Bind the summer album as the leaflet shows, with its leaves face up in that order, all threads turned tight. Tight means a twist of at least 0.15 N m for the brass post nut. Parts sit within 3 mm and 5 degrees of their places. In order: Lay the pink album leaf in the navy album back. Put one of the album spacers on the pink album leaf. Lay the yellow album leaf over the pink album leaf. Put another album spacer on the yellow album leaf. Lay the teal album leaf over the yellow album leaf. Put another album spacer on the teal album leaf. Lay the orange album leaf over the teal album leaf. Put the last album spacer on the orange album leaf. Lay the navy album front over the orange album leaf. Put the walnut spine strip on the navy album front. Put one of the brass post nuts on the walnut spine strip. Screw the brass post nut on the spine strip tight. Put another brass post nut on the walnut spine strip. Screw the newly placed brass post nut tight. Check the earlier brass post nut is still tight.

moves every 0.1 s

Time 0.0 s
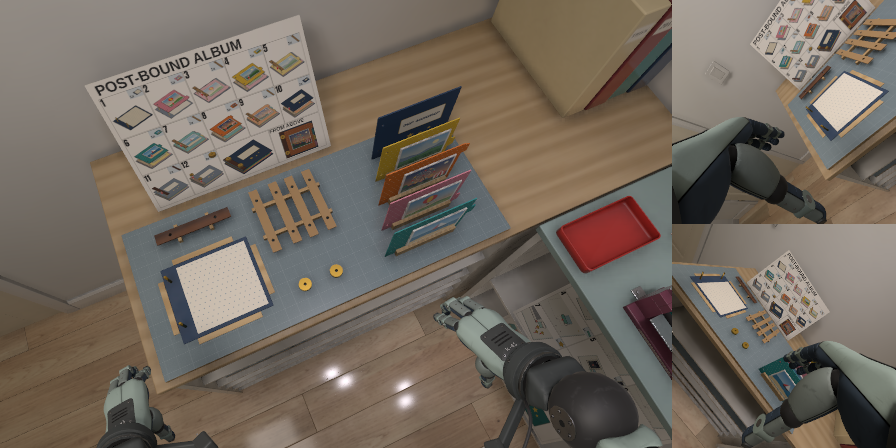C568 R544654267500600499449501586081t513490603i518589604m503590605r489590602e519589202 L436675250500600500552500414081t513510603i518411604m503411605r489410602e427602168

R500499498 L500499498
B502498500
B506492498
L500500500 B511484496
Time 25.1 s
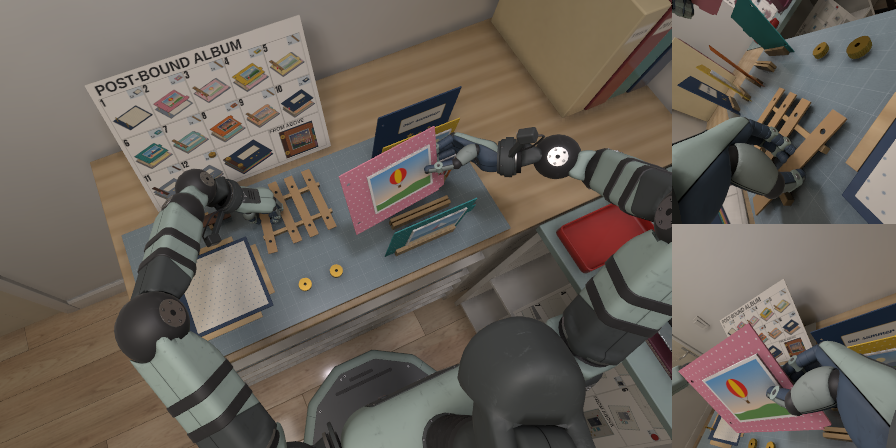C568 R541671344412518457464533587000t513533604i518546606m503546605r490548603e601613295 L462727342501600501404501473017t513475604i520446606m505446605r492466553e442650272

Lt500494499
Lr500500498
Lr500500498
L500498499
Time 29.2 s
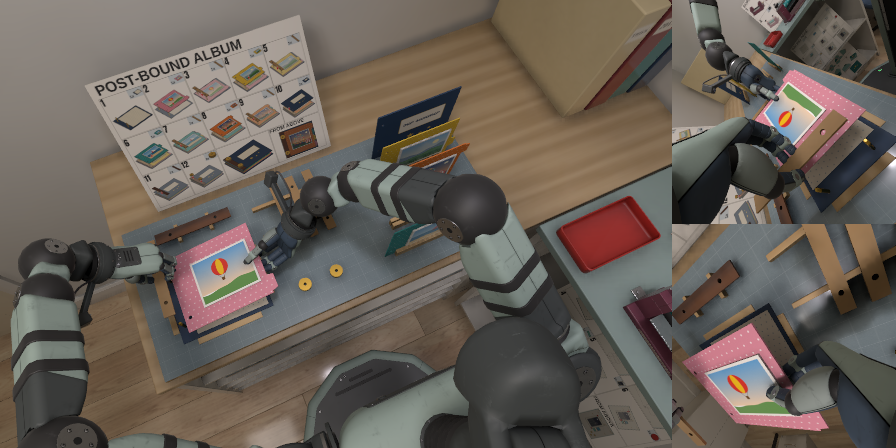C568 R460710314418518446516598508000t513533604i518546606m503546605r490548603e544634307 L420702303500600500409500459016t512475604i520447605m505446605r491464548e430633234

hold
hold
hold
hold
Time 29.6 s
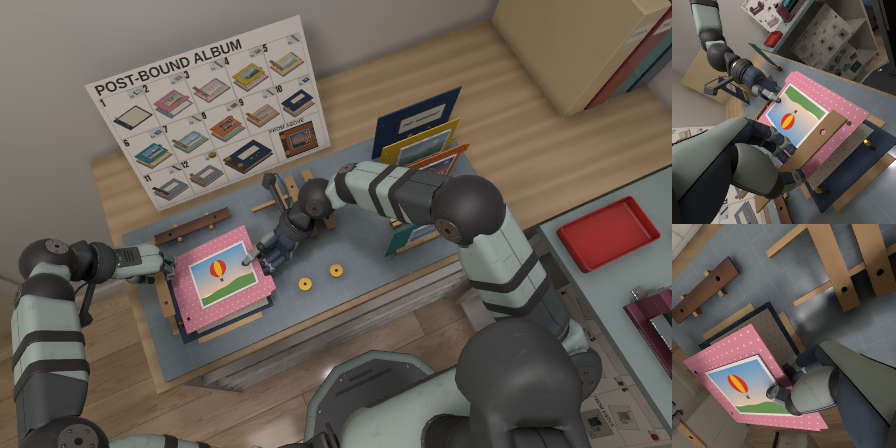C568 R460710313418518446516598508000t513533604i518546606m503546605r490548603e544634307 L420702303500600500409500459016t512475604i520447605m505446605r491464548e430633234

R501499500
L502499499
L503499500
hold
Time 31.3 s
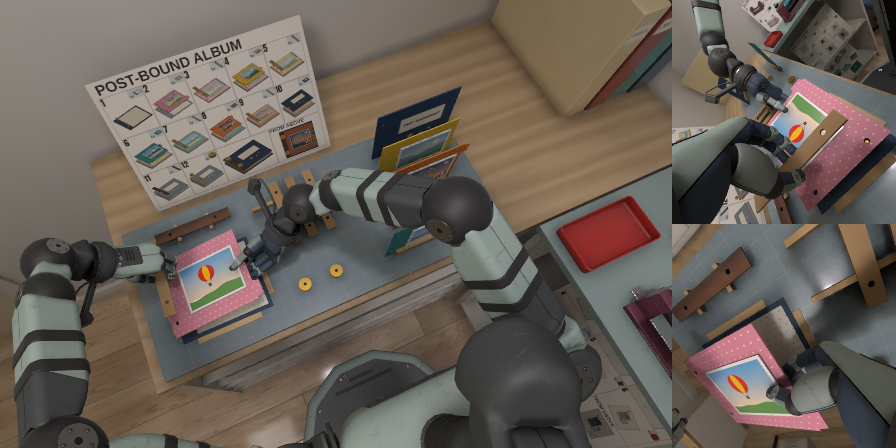C568 R454713312418519446517598509000t513533604i518546606m503546605r490548603e542638309 L420702303500600500409500459016t512475604i520447605m505446605r491464548e430633234

R502499499
R503499500
hold
hold
hold
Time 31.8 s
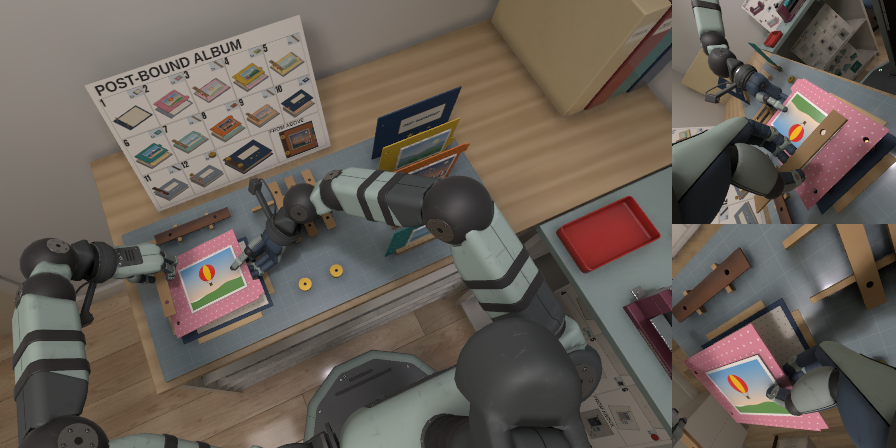C568 R454713312418519446517598509000t513533604i518546606m503546605r490548603e542638309 L420702303500600500409500459016t512475604i520447605m505446605r491464548e430633234

R502500500
R502501500
R502502500
R501502499
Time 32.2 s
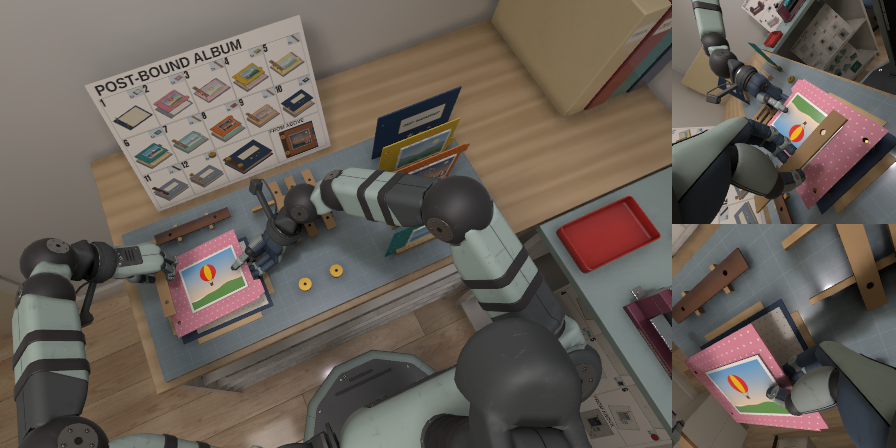C568 R454714312418519446517598509000t513533604i518546606m503546605r490548603e542639309 L420702303500600500409500459016t512475604i520447605m505446605r491464548e430633234

R501502499
hold
R502502500
R502503500
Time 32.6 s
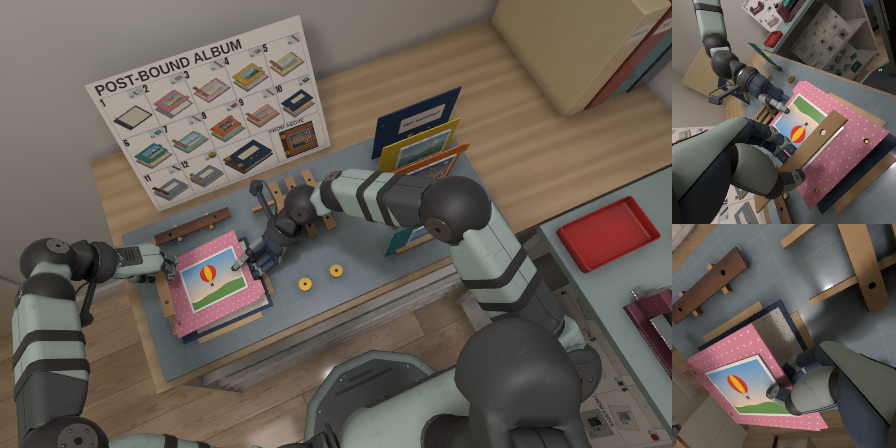C568 R454715312418519446517598509000t513533604i518546606m503546605r490548603e542639310 L420702303500600500409500459016t512475604i520447605m505446605r491464548e430633234

R501503499 Lt502493499
R501502499e501504504
hold
hold
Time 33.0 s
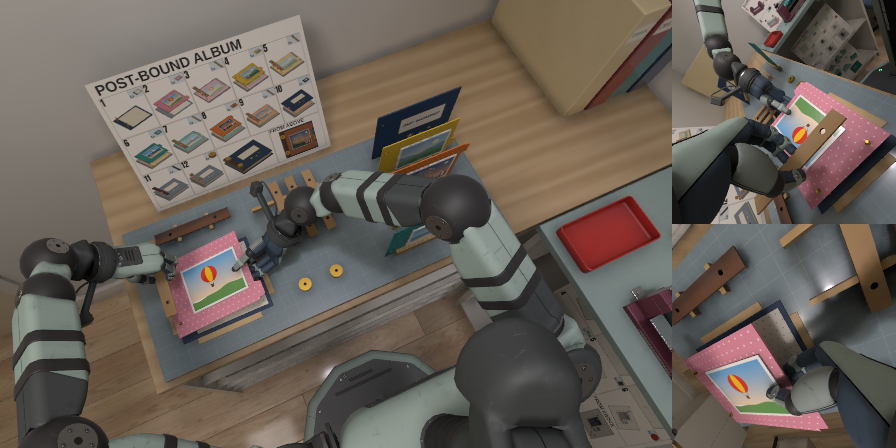C568 R454716312418519446517598509000t513533604i518546606m503546605r490548603e542640310 L420702303500600500409500459016t513475604i520446605m505446605r491464548e430633234

hold
R502501499
R502504499501500499500
R501508499
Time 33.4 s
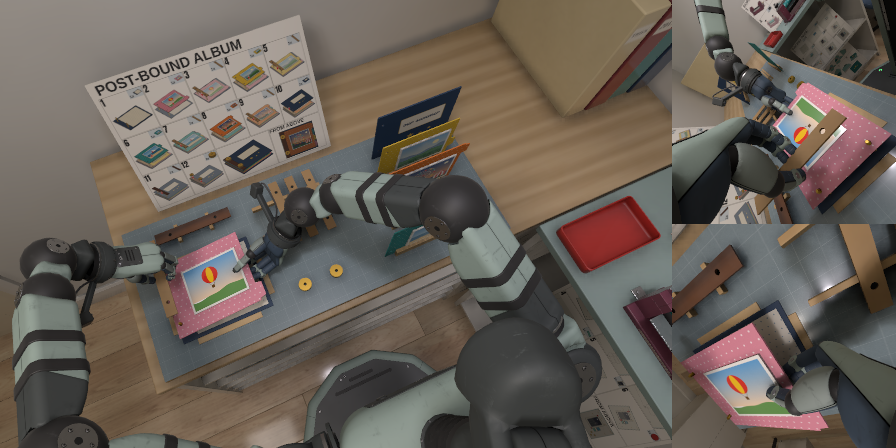C568 R454718312419521446518598510000t513533604i518546606m503546605r490548603e541640310 L420702303500600500409500459016t513475604i520446605m505446605r491464548e430633234

R501509499501500499500e498508504
R501508500501500498500e500507505
R502505500e500505504
R502502499e500504503 Lt500493498i499504499
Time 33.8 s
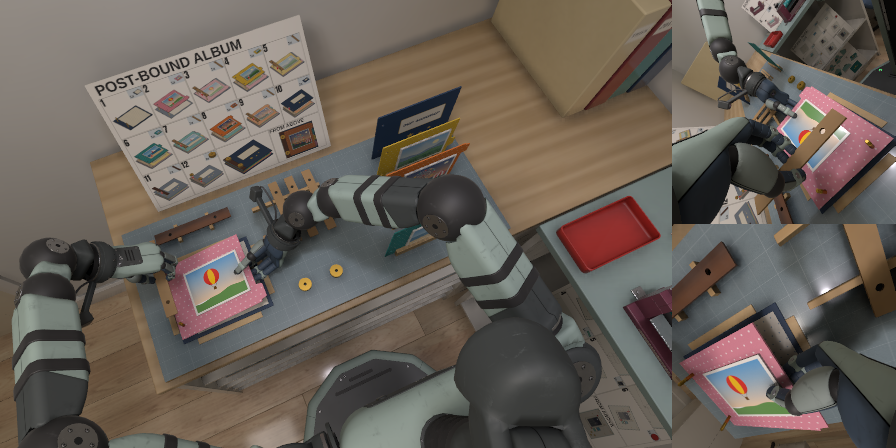C568 R454721312419523446520597511000t513533604i518546606m503546605r490548603e541642312 L420702303500600500409500459016t513475604i520446605m505446605r491464548e430633234

hold
hold
hold
Re502503504
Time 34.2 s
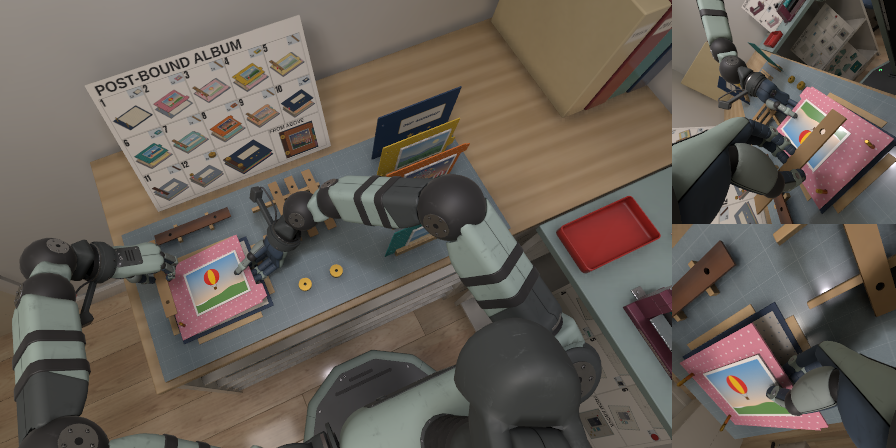C568 R454721312419523446520597511000t513533604i518546606m503546605r490548603e541642312 L420702303500600500409500459016t512475604i520446605m505446605r491464548e430633234

Re507505510
Re510507514
Re511509514 L502499499
Re511511514
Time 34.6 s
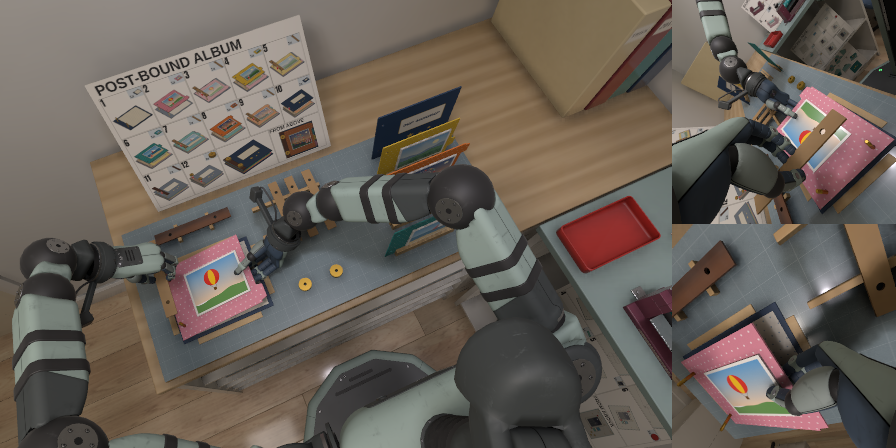C568 R454721312419523446520597511000t513533604i518546606m503546605r490548603e545644317 L420702303500600500409500459016t512475604i520446605m505446605r491464548e430633234

R502499499501501499500t500508497i499495498m500497499e507508510
R502499500502502498500t500501500i500499500m500499500
R503501500504504495500t500499500i500501500m500501500r500501500
R504502500506507491500
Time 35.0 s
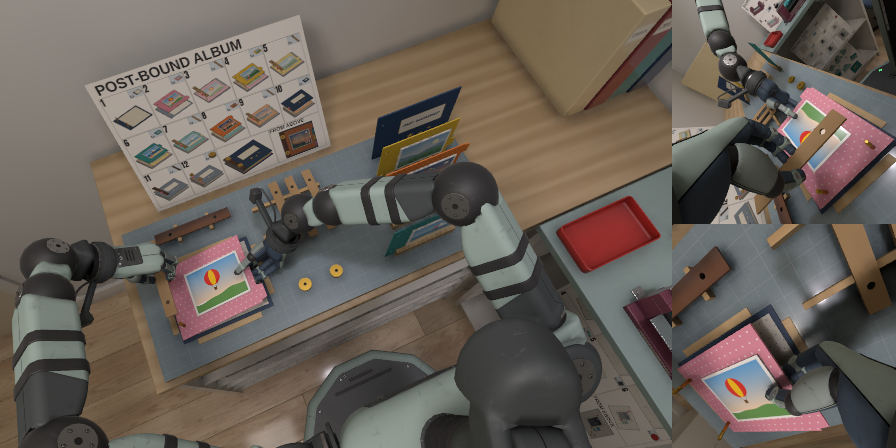C568 R455722313418530451526595514004t513531604i518547606m503547606r490548603e547644318 L420702303500600500409500459016t512475604i520446605m505446605r491464548e430633234

R505502500507509489500t500500499i500501499m500501499r500502500
R506502500508508489500t500499500i500501500m500501500r500502500
R507502501508506488500t500496500i500505500m500504500r500505500
R508502502506503488500t500493500i500507500m500506500r500507499
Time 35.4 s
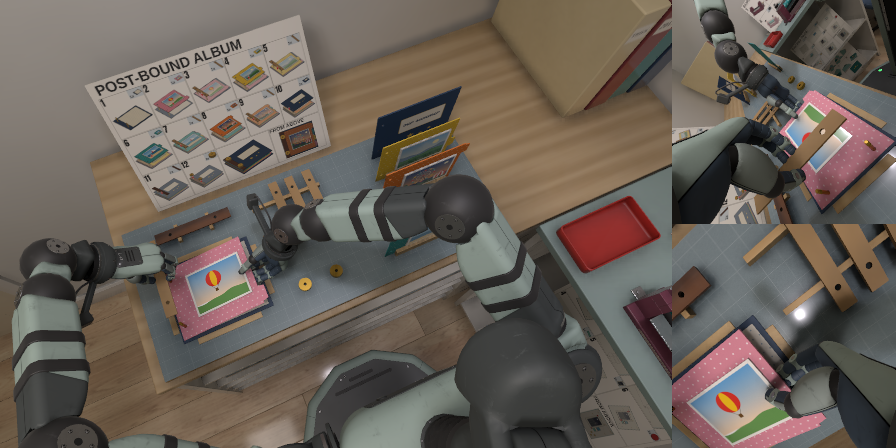C568 R457724313421549464545587521009t513529604i518550606m503550606r490551603e542638310 L420702303500600500409500459016t512475604i520446605m505446605r491464548e430633234

R509502503505501489500r500505499
R510501504504501492500t500497501i499503500 L501500499
R513499505502500496500 L501502498
R515495506 L502507495
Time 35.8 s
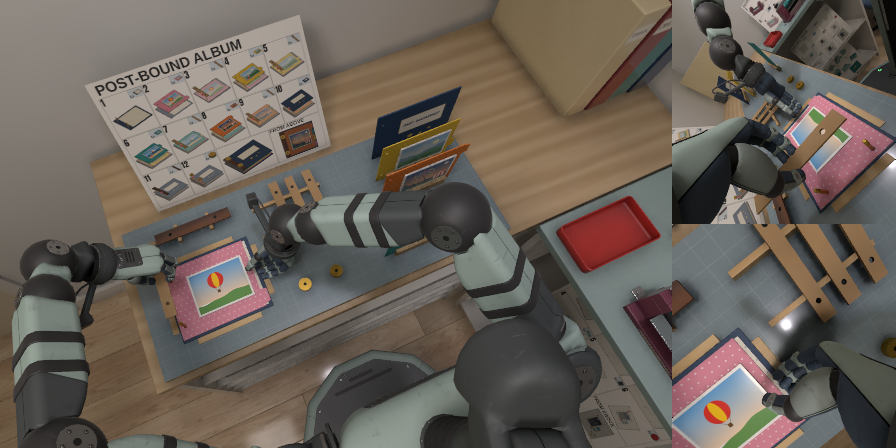C568 R462724316426558467553581524017t513525605i518555606m503554605r490555602e541636306 L420703303500600500409500459016t512475604i520446605m505446605r491464548e430633234

R514491507499500503500r500499500 L502513493501500500500
R511487509497500508500 L502517491
R508485510495500511500 L501520489501500500500
R505486509494500513500 L501520490
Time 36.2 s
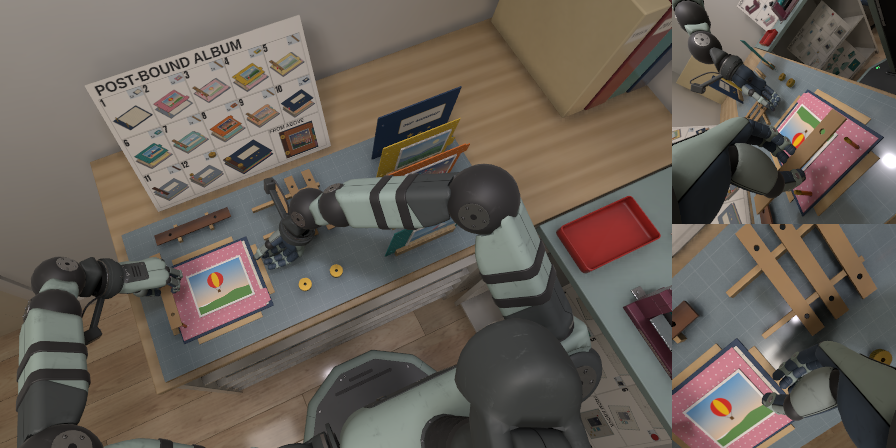C568 R465719320419547464543588519017t513525605i518555606m503554605r490554602e549634311 L420712299500600501409500459016t512475604i520446605m505446605r491464548e429634232

R502489507495500512500 L501518492
R501492505496500509500 L502514495
R501495503497500506500 L501510496
R501497501 L501506498
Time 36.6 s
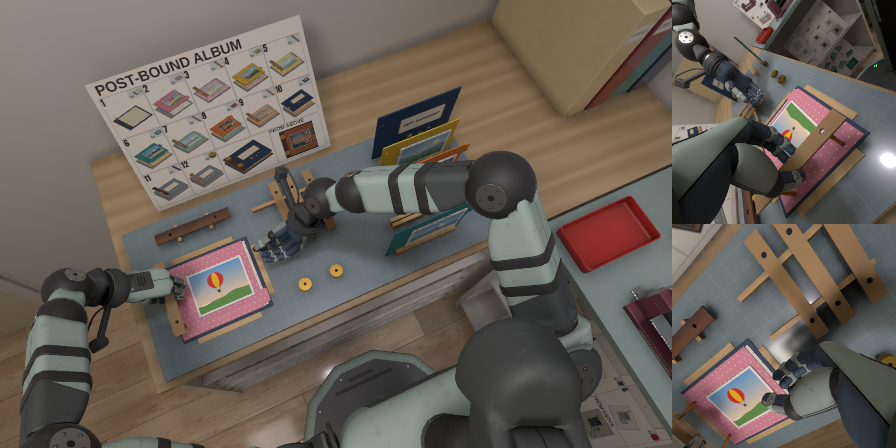C568 R465715322414535462532594514017t513525605i518555606m503554605r490554602e556635317 L420718297500600501409500459016t512475604i520446605m505446605r491464548e428636232

L501503499
hold
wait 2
L502499500
L502500500
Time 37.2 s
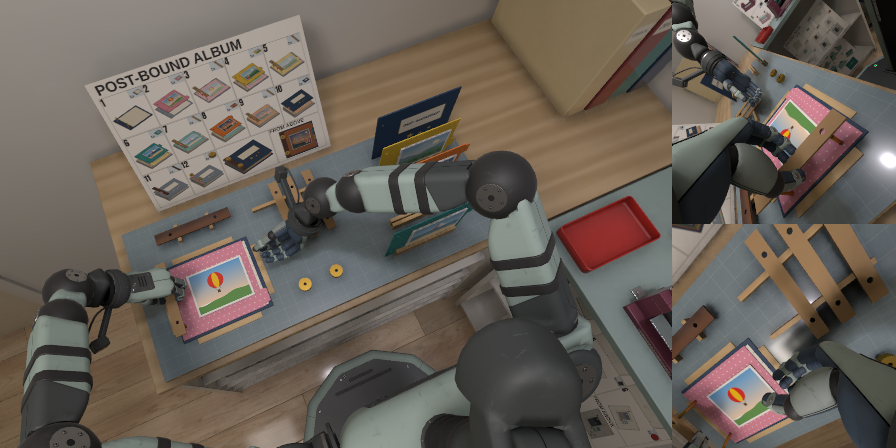C568 R465715322414535462532594514017t513525605i518555606m503554605r490554602e556635317 L420718297500600501409500459016t512475604i520446605m505446605r491464548e427636232

L502502499500499501500
L502503499
L502502499
L502501499
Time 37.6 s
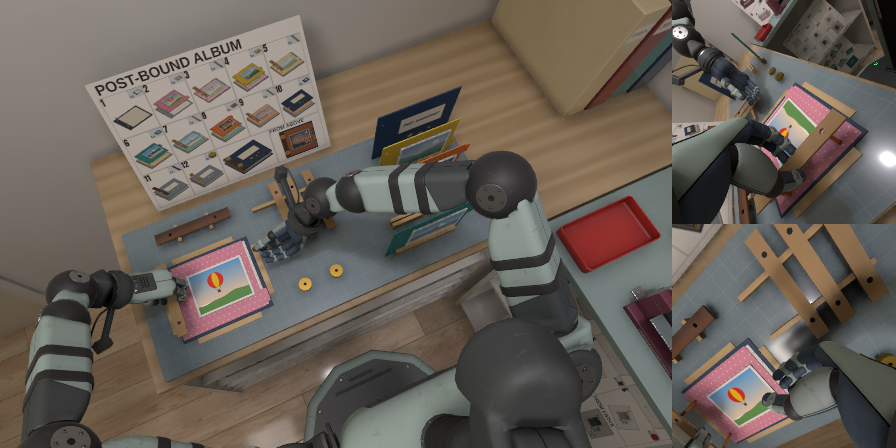C568 R465715322414535462532594514017t513525605i518555606m503554605r490554602e556635317 L421720297499600501409500458016t512475604i520446605m505446605r491464548e427636233

L501501499
L501502500
L501502500
L501501500
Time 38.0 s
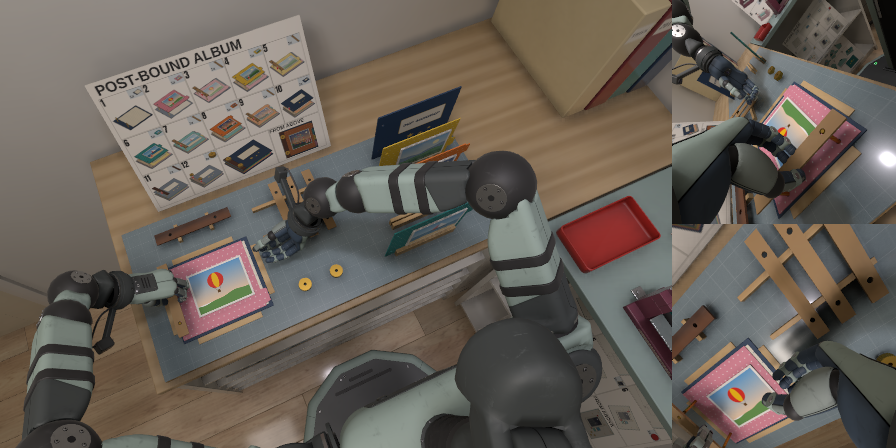C568 R465715322414535462532594514017t513525605i518555606m503554605r490554602e556635317 L421721297499600501409500458016t512475604i520446605m505446605r491464548e427637233

L501500499t499493498i499503500
hold
hold
hold
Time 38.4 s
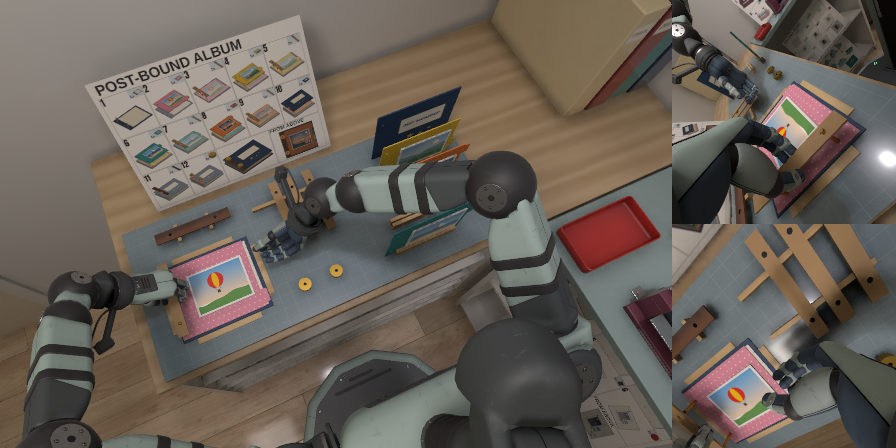C568 R465715322414535462532594514017t513525605i518555606m503554605r490554602e556635317 L421721297499600501409500458016t511475604i520446606m505446605r491464548e427637233

L502501500
L501503500
L501506499500500499500t501494498m500503499
L501509499t501494499
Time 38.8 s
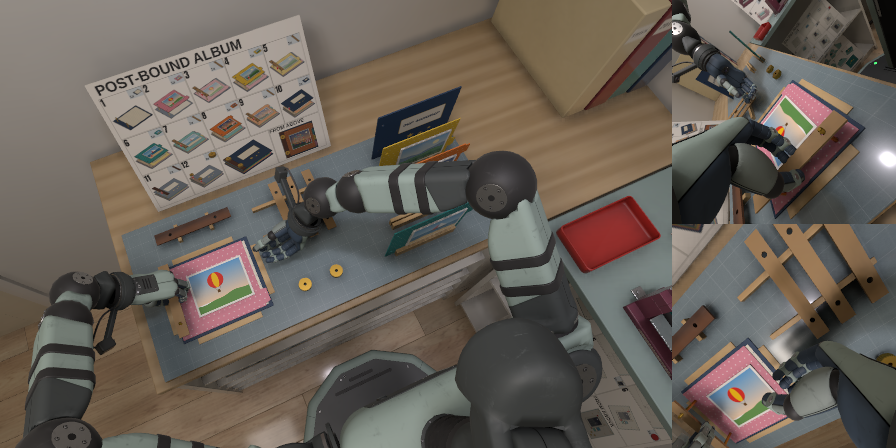C568 R465715322414535462532594514017t513525605i518555606m503554605r490554602e556635317 L421723297500600501409500458016t511475604i519446606m505446605r491464548e426638234

L501510500499500499500
L501509500499500499500
L501506499
L501504499500500499500m500502499
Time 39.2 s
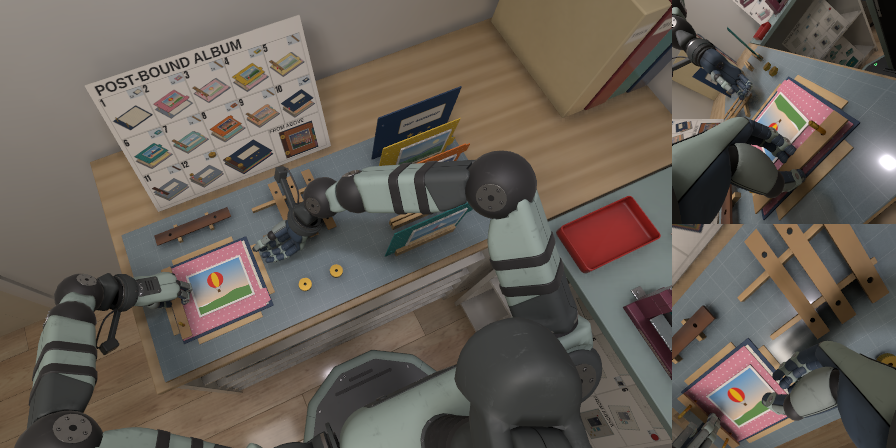C568 R465715322414535462532594514017t513525605i518555606m503554605r490554602e556635317 L421727297501600500409501458016t512475604i519446606m505446605r491464548e425640235

Lt500496499i500502499r500500501
Lr500501502
Lt501497499m500502500
Lt501496499r500501502
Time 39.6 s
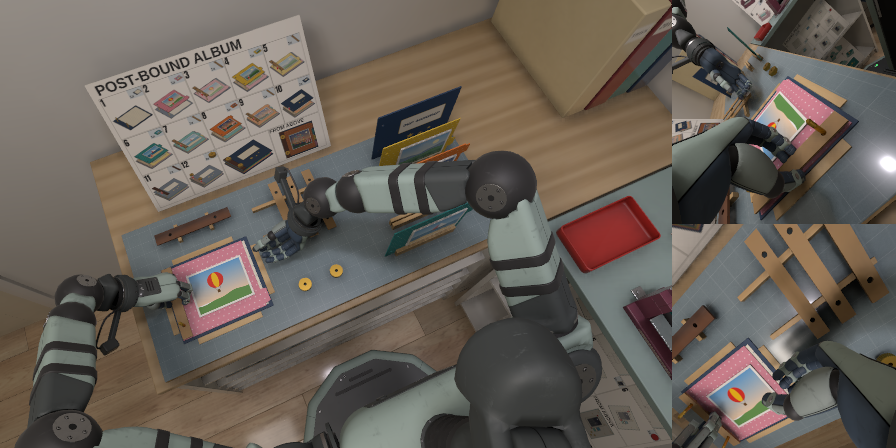C568 R465715322414535462532594514017t513525605i518555606m503554605r490554602e556635317 L421728297502600500409502458017t512476604i520446605m505446605r492465550e425641235

R502498500501499501500 Lr500500501
R505494500503499502500 Lt500498500i500501500m500501499r500500499
R510487501505499503500 Lt499500500i500499500m500500499
R518477503509497505500 Lt500501500m500499499
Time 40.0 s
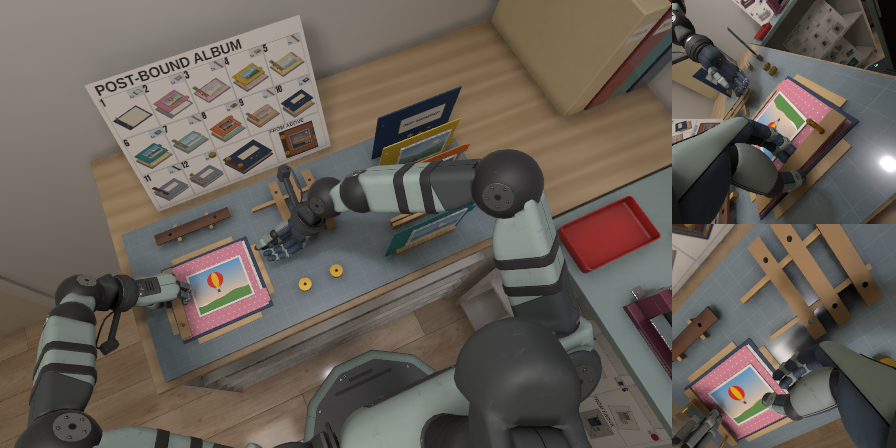C568 R466714322414534462530594517017t513525605i518555606m503554605r490554602e559633316 L421728297502600500409502458018t512476605i520446605m505446606r492465550e425641235

R524469504513496507500 L502498499t500501500i500499500m500499500
R527464505515496508500 L502495499t500501500i500498500m500498500
R528463506515495508500 L501491499t500503500i500497500m500497500
R529463506515495508500 L501483500i500497500m500497500r500500501
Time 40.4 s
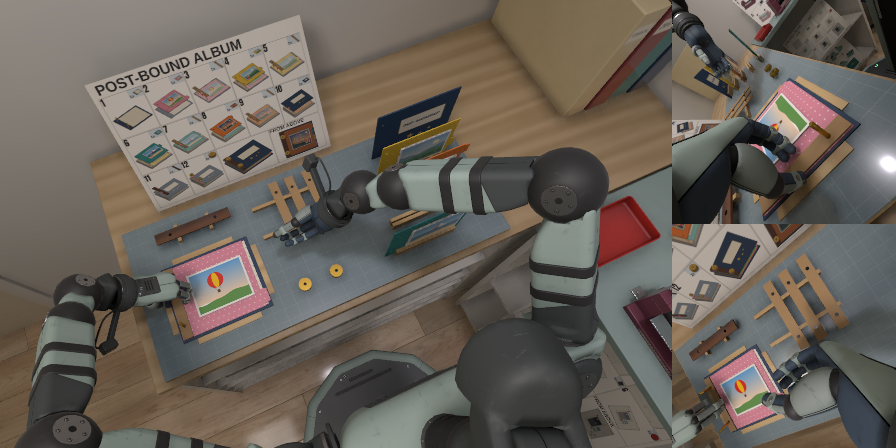C568 R478698325412532464516590540017t513525605i518555606m503554605r490554602e573622310 L421726297502600500409502458021t512478605i520444605m506443605r492465550e425640235

R529463507515495509500e536482481 L503476501r500500503
R531467510515495509500e536488484 L509473506t501501500r500501504
R534474515515496508500 L517475513r500501504
R539483522514496508500 L527484523
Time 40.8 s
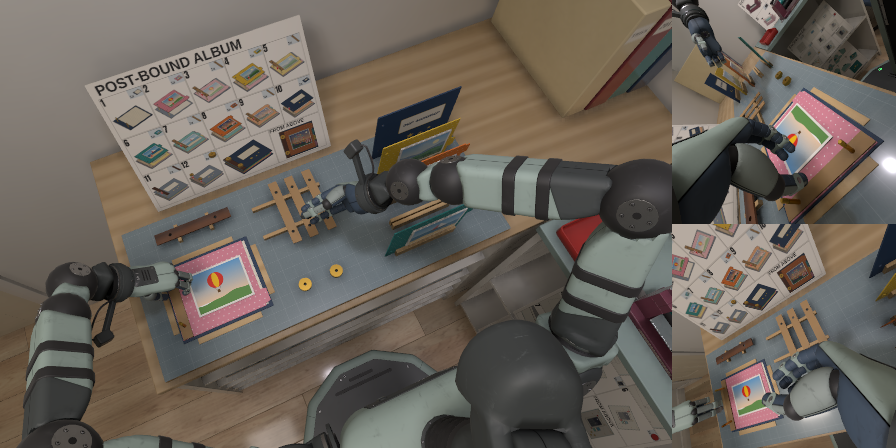C568 R491683330411528464501580561017t513525605i518555606m503554605r490554602e590616303 L424715300502600500409502458025t512480605i520442605m506442605r492466553e428636234

R542491527513496508500 L533492530r500500502
R544495531513496507500 L537498533e505503522
R545496531514496507500 L538499534500500501500e506504525
R544495530514496508500 L538499533
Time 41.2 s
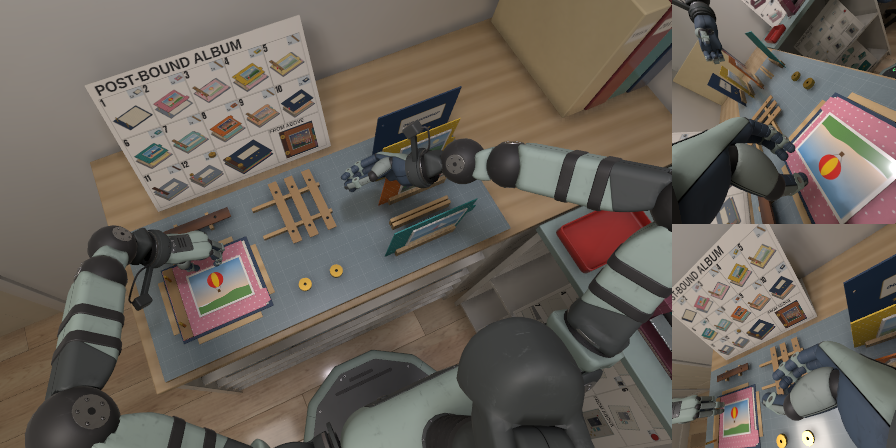C568 R507681342410525464490567573017t513525605i518555606m503554605r490554602e609621304 L437714313502600499409502458026t513480605i520442605m506442605r492466555e431636243

R544495530513496507500 L538499533501500500500
R545496531513496507500t500499500 L538499533
R544496531514496507500 L537500533
R544496530514496507500 L537500533501501500500
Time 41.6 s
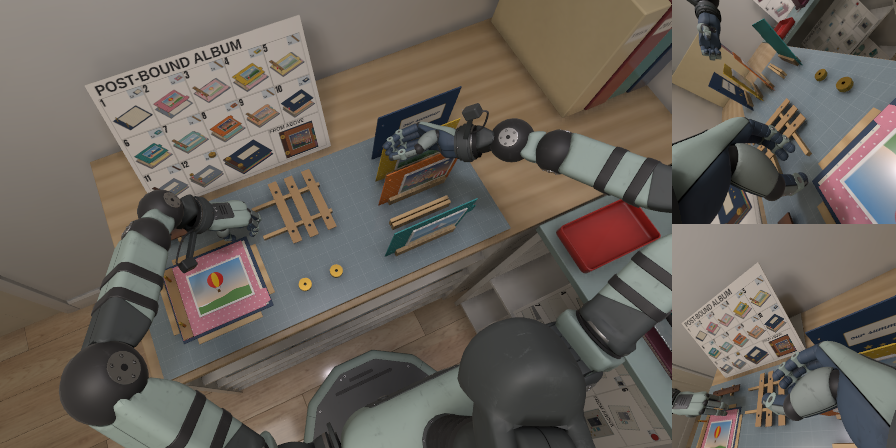C568 R529679358409522464477546586018t513524605i518555606m503554605r490554602e625632304 L456713331501600500409501458026t513480605i520442605m506442605r492466555e436638256

R543496530513496507500 L537500533
R543495530513495508500 L534502530
R543495530513495508500 L528507524
R543495530513496507500 L518513516
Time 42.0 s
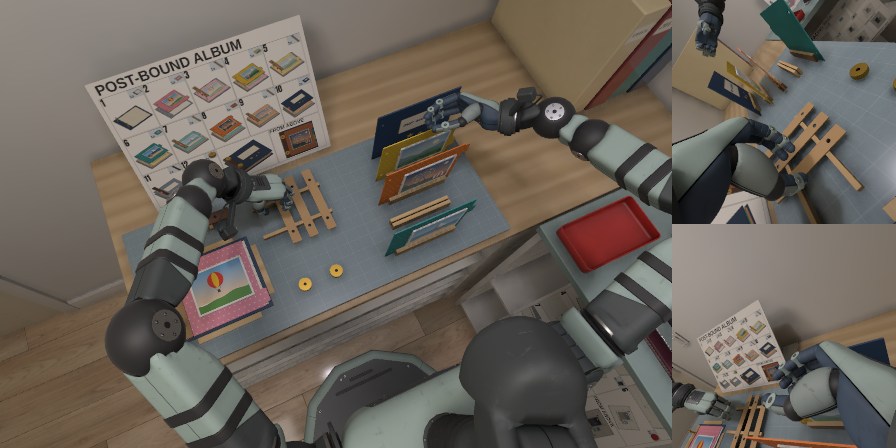C568 R549678372410518462467525591018t513524605i518555606m503554605r490554602e634644306 L470715345501600500409501459026t513480605i520442605m506442605r492466555e444642269

R541495529513496507500 L510517508
R538497528513496507500 L503515502
R536501526512497507500 L500511500
R530512520509498506500 L499506499
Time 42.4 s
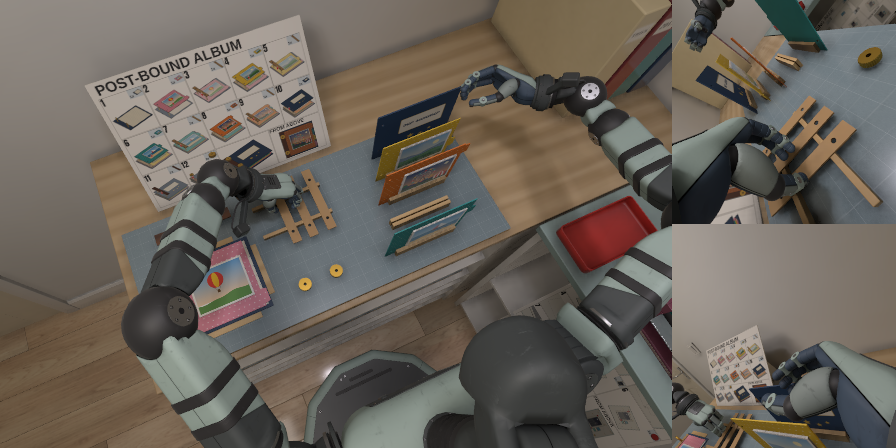C568 R566677386410517460460504592018t513524605i518555606m503554605r490554602e636658313 L473721347501600500409501459026t513480605i520442605m506442605r492466555e445646273

R521526513506498504500
R511539506503499502500
R504549501
R501551499
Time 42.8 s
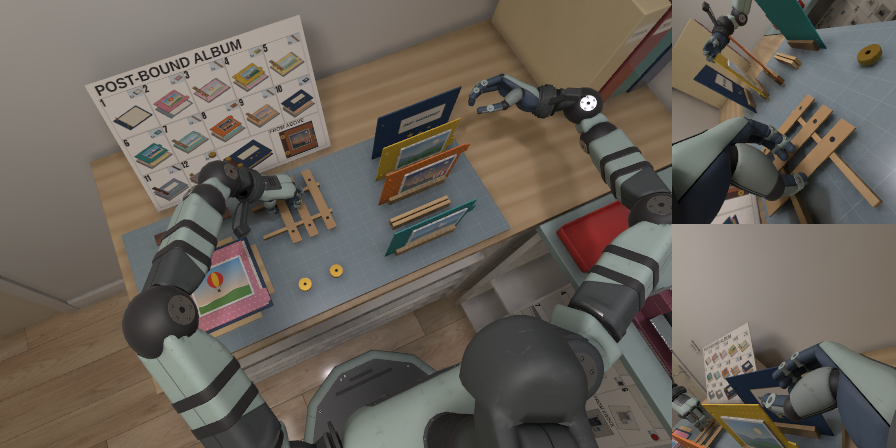C568 R573693390410516459459497591018t513524605i518555606m503554605r490554602e633673319 L473722347501600501409501459026t513480605i520442605m506442605r492466555e445646273

R500548499
R500537498
R500525498
R499512498500500501500
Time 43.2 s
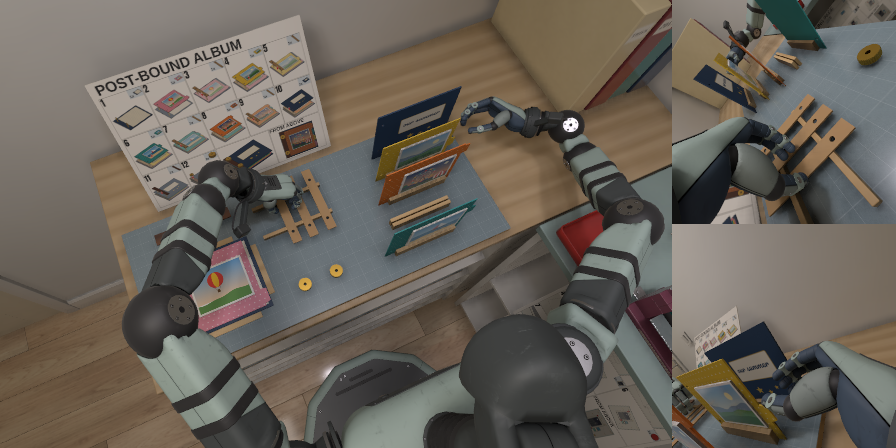C568 R574710390410516460459497591018t513524605i518555606m503554605r490554602e630684322 L473722347501600500409501459026t513480605i520442605m506442605r492466555e445646273

hold
hold
hold
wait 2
R498499497
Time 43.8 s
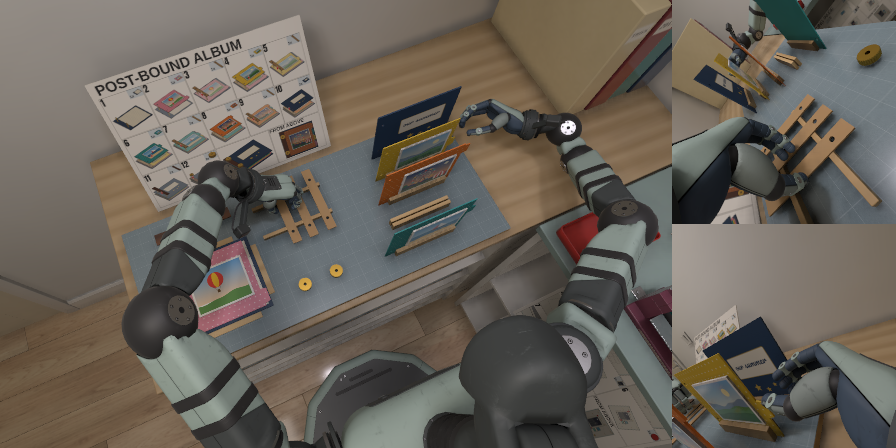C568 R574711390410515459459497591018t513524605i518555606m503554605r490554602e629686322 L473722347501600500409501459026t513480605i520442605m506442605r492466555e445646273

R497498497 L499500498
L498500498
hold
hold
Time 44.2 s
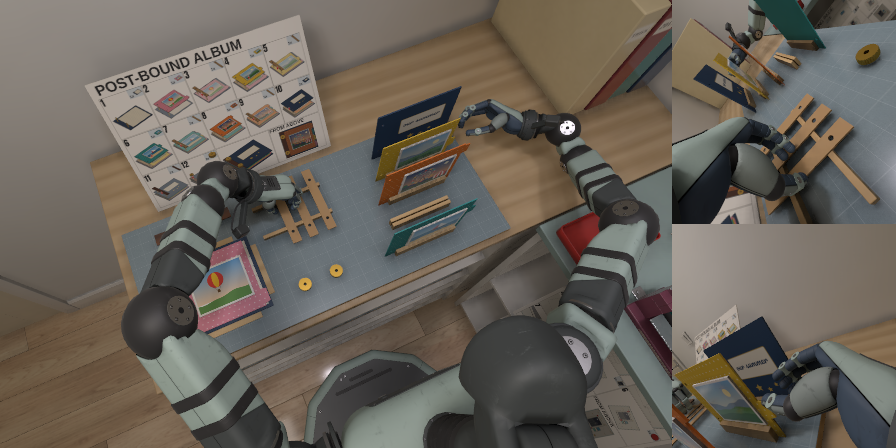C568 R573711390410515459459497591018t513524605i518555606m503554605r490554602e629685322 L473722347501600500409501459026t513480605i520442605m506442605r492466555e445646273

hold
R495500494500500499500 L500502498
R491501491 L499505498501500501500
R486502488 L498507498
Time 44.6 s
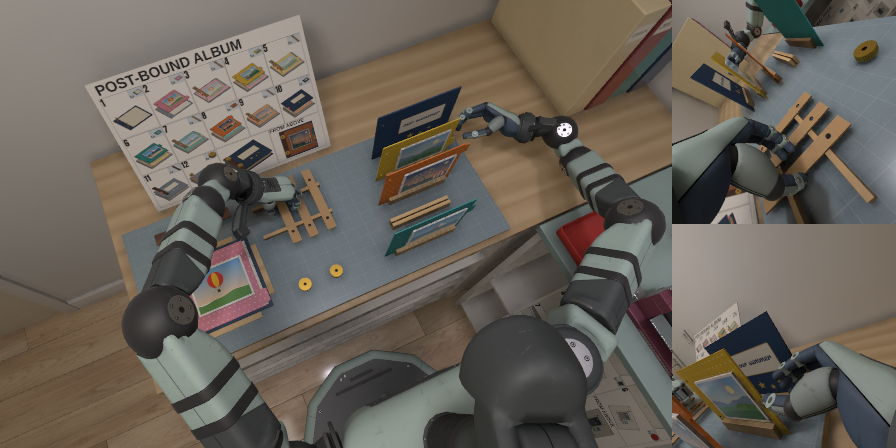C568 R571712388410516459459497591018t513524605i518555606m503554605r490554602e630683322 L472724347500600501409501459026t513480605i520442605m506442605r492466555e445646273

R482504487 L498507499
R480503488500500499500 L497506498
R480502489 L497505498
R484501491 L497503497
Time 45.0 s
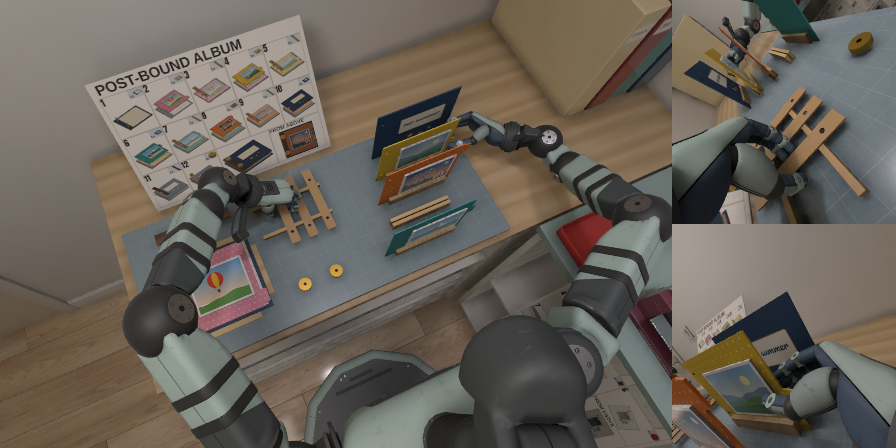C568 R563714384410516459459497591018t513524605i518555606m503554605r490554602e631677321 L471727347500600501409501459026t513480605i520442605m506442605r492466555e445648273

R488501493 L497501497
L498500498
hold
R500499498
hold
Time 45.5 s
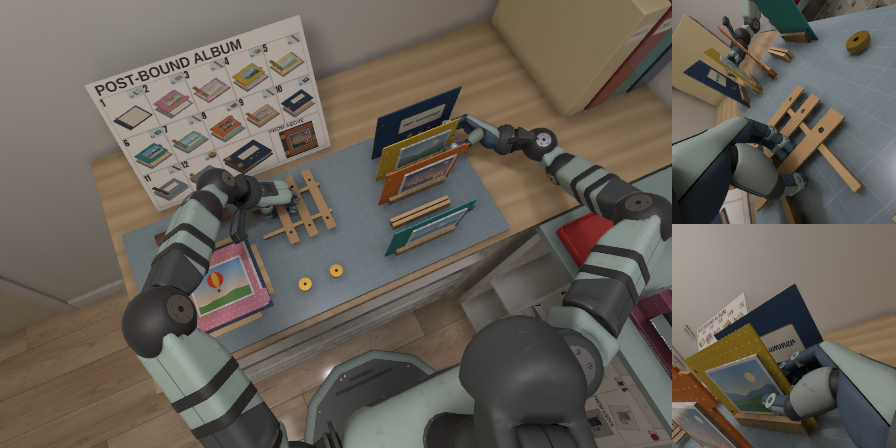C568 R561714383410516459459497591018t513524605i518555606m503554605r490554602e631676321 L471727347500600501409501459026t513480605i520442605m506442605r492466555e444648273

Rt500503500i500497500m500498500r500498500 Lt500498500i500502500m500502500
Rt500506500i500494500m500495500r500495500 Lt500495500i500505500m500505500
Rt500506500i500494500m500495500
Rt500506500i500494500m500495500r500495500 Lt500496499i500502499m500502499
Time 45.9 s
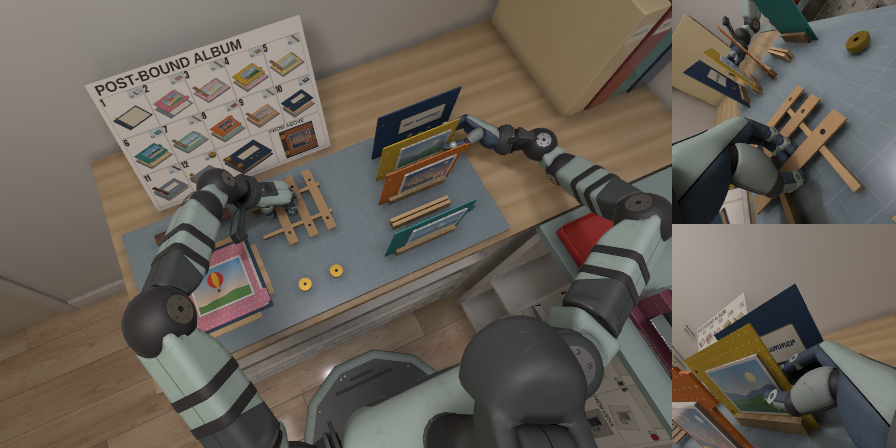C568 R561714382410516459459497591009t513528605i518550606m503550605r490551602e631676321 L471727347500600501409501459019t513477605i520445606m506445605r492466555e444648273

Rt500506500i500494500m500495500r500495500 Lt501492498i500503499m500503499r500500498
Rt500506500i500493500m500495500r500495500
Rt500502500i500496500m500494500r500495500 Li499504499r500500497
Rt500507498i500495498m500499499r500495499 Lt500494499
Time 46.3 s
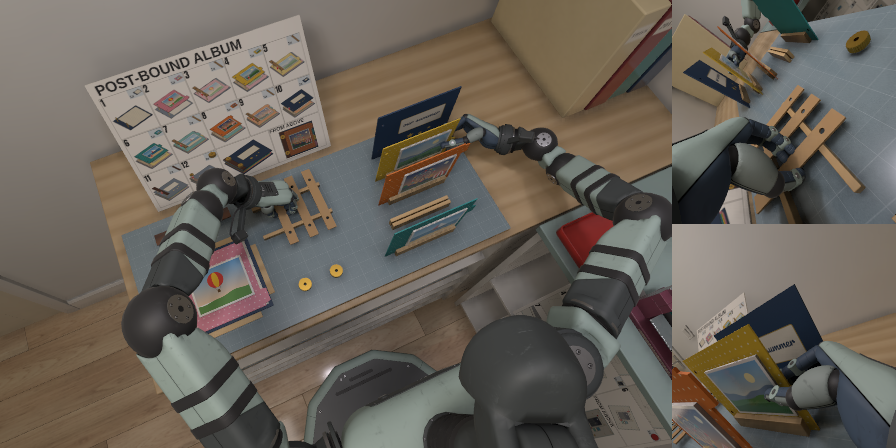C568 R561714383410516460459497591002t513531606i518546606m503546606r490546603e631676321 L471727347500600501409501459017t513475604i520445605m506445605r492466553e444648273

Rt501514495i499493497m500498498r500498499 Lr500500498
Rt502520491i499490495m500497496r500497498 Lr500500498
Rt502520491m501496497
Rt502518492i499489495m501495498r500501500 Lr500500498
Ri499492497r500502501
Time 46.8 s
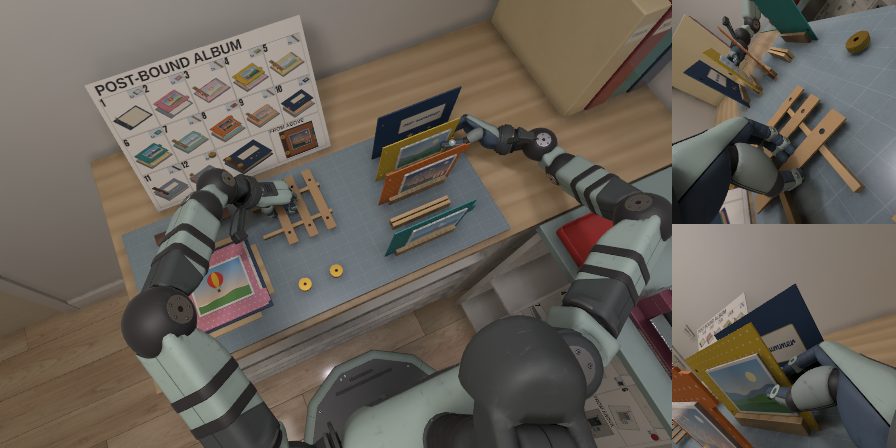C568 R560714382410516459458497591000t513533605i517546606m504546605r489547603e631676321 L471727347500600501409501459017t513475605i519446605m506445605r492466550e444648273

Rm500495498r501503501
Lr500499499
Rr501500500
Rr500498499
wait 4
